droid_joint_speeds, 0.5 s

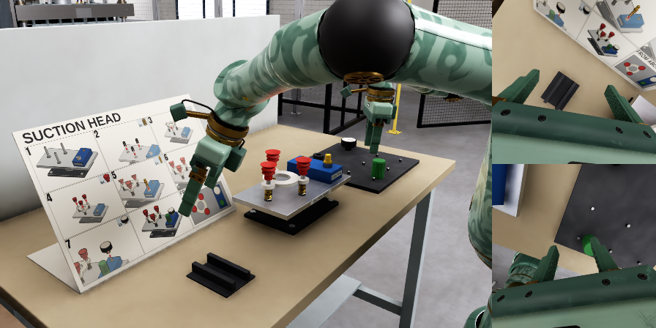R joints 66 41 -61 119 117 -130 -95, 428 -167 115, 5 4 -100, 51 -86 0, 54. L joints -51 121 43 102 -118 65 45, 551 393 153, 37 12 -92, 31 -95 0, 110. Torso joints 313. Base. Camera 75 951 482, 52 -78 -35, -83 -56 0

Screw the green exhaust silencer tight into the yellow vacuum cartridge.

[-0.13, 0.19, 0.06, 0.04, 0.00, 0.04, -0.19, 0.51, 0.01, 0.00, 0.00, 0.00, 0.00, 0.01, 0.00, 0.00, -0.002, 0.000, 0.000, 0.000]
